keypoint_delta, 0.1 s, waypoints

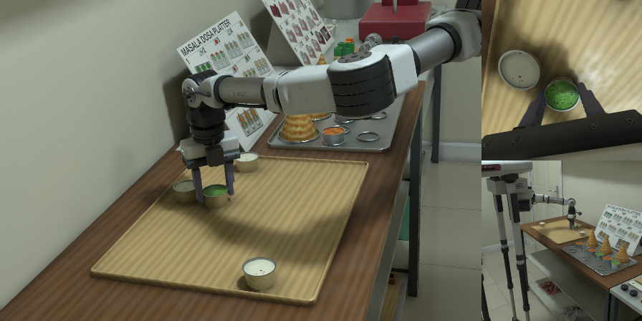R -110 597 1185, -1 100 0, 95 1 32, 54. Base. Camera 631, -4 41 91, 100 10 0

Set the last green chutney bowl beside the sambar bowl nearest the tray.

R499493500506500501498500499 B501499500
